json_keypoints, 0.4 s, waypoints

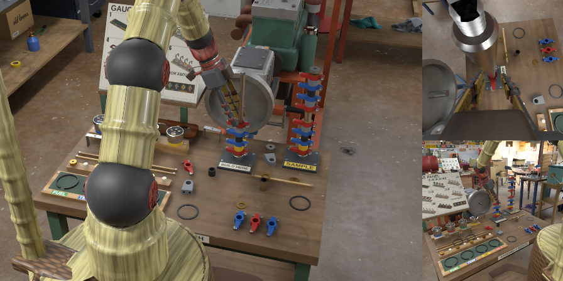R 698 16 949, 5 -44 -90, -100 -9 -1, 41. Camera -550 -412 1806, 75 31 -59, 39 -92 2
{"arm": {"points": [692.8, 68.6, 1056.4, 728.9, 18.9, 948.9, 667.8, 13.2, 948.5]}}

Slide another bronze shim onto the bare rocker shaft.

{"arm": {"points": [650.1, 85.9, 1066.9, 688.5, 41.1, 958.0, 627.8, 31.7, 957.8]}}
